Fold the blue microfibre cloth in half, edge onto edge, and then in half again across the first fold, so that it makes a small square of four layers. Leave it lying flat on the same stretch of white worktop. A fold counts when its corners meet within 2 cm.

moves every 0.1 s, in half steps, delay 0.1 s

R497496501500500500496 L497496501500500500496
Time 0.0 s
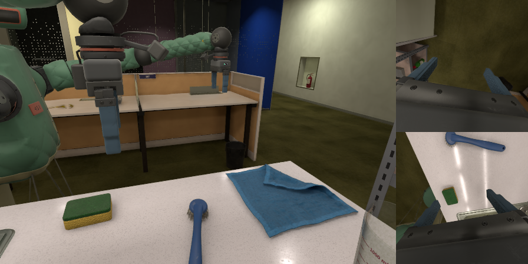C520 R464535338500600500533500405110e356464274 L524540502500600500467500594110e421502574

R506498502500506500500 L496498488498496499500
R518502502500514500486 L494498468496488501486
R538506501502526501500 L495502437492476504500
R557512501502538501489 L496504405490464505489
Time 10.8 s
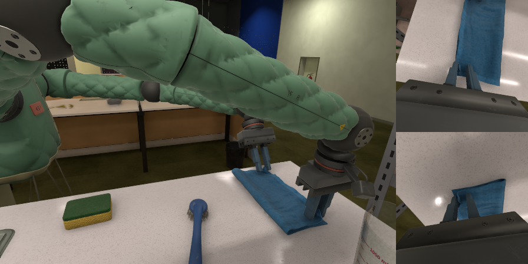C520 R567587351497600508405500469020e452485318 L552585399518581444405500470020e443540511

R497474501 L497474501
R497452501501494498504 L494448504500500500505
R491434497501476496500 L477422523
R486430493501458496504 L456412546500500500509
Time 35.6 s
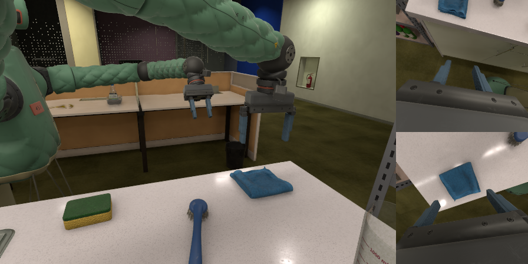C520 R545555385500600500401500484107e441468316 L505558451518581444405500470051e419525583

R510544478
R512560472500500500490
R513582469
R512590472498500499495
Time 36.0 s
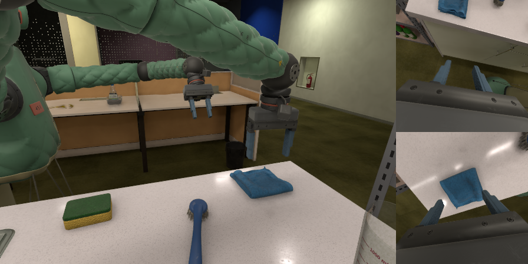C520 R548569380500600501401500484091e444474315 L505558451518581444405500470051e419525583

R506586483
R500572494
R498550499
R496530501
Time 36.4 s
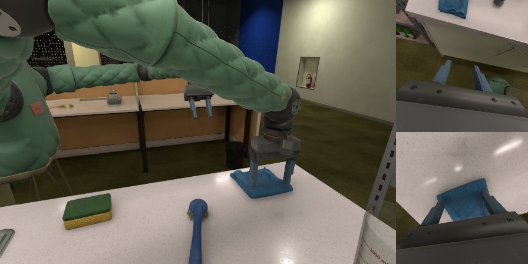C520 R550585377500600500401500484086e448480316 L505558451518581444405500470051e419525583

R496494501
R496462501500500500508
R495424507
R492398516500500500517e496478511
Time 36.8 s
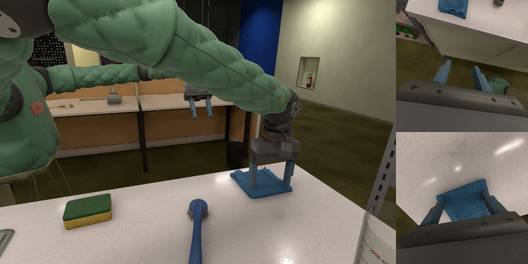C520 R549579377500600500401500484094e447478315 L505558451518581444405500470051e419525583

R484388539e499472521
R478398554500500500505
R479418558
R483446547
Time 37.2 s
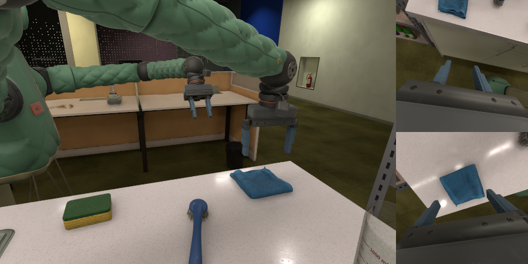C520 R546559387500600500401500484110e443470318 L505558451518581444405500470051e419525583

R489474526
R495490509
hold
R496496501
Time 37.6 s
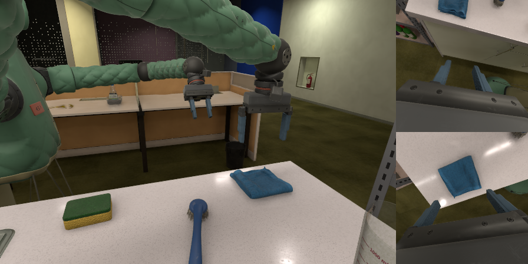C520 R545556390500600500401500484110e443468319 L505558451518581444405500470051e419525583

hold
hold
R497496503
hold
